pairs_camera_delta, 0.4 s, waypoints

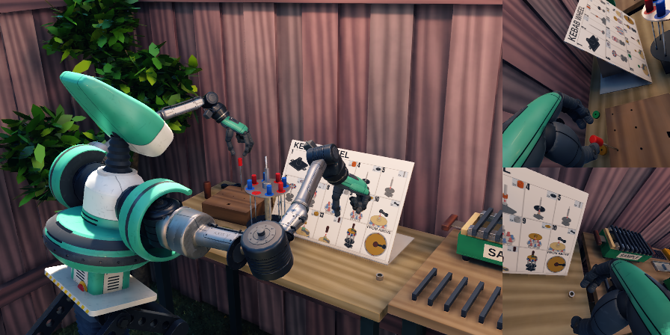R 262 115 1478, -2 87 50, 92 -17 34, 45, tips 15 17 124, 24 76 125, 7 77 125, -10 40 66, -21 39 60. L -45 -58 2037, 5 94 35, -98 -1 18, 29, tips 15 -25 124, 24 -69 125, 6 -69 125, -10 -40 66, -22 -39 59. Base. Camera 888, -5 -93 -36

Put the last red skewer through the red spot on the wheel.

R: position x=+0 y=+0 z=-1 grip=-1 thumb thumb_x=+0 thumb_y=+0 thumb_z=+0 index index_x=+0 index_y=+0 index_z=+0 middle middle_x=+0 middle_y=+0 middle_z=+0 ring ring_x=+0 ring_y=+0 ring_z=+0 little little_x=+0 little_y=+0 little_z=+0 | L: position x=+0 y=+7 z=+9 rotation rx=+0.5 ry=+0.1 rz=+0.2 thumb thumb_x=+0 thumb_y=-1 thumb_z=+0 index index_x=+0 index_y=+1 index_z=+0 middle middle_x=+0 middle_y=+2 middle_z=+0 ring ring_x=+0 ring_y=+0 ring_z=-1 little little_x=+0 little_y=+0 little_z=+0 | base forward=+0 left=+0 turn_left=+0.0
